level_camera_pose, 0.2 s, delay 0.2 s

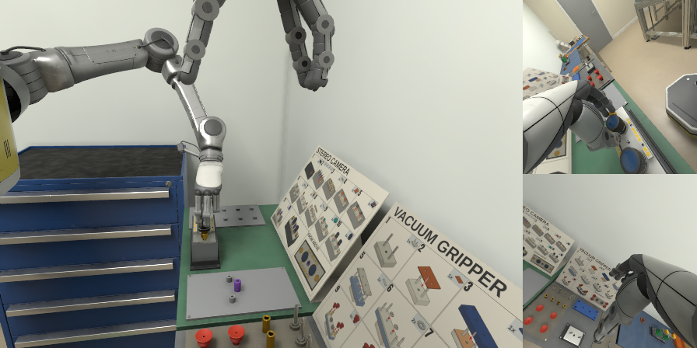R -10 11 341, 0 100 0, 98 0 19, 104, tips 9 -10 133, 25 112 135, 7 113 135, -11 113 131. L -137 398 787, -1 100 0, -11 0 99, 40, tips 14 -23 134, 26 -79 136, 7 -79 136, -11 -44 71. Base. Camera 509, 1 32 95, 100 -4 0
R497503335500600500598500519104t500500500i500500500m500500500r500500500 L466599447499600500489500599040t500500500i500500500m500500500r500500500 B500500500

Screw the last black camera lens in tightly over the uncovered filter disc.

L466599446501600499414501551041t500501500
